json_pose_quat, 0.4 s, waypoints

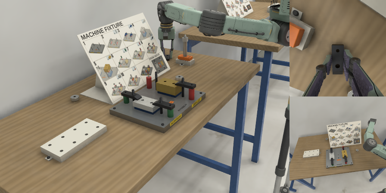R 755 131 21, 0 0 -100, 88 48 0, 26. Base. Camera -125 1436 581, 56 -69 -45, -80 -60 -6
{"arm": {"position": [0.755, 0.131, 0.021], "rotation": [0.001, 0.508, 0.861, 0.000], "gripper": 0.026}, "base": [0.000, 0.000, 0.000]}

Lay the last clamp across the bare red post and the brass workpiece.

{"arm": {"position": [0.740, 0.161, 0.132], "rotation": [-0.001, 0.579, 0.815, 0.002], "gripper": 0.019}}
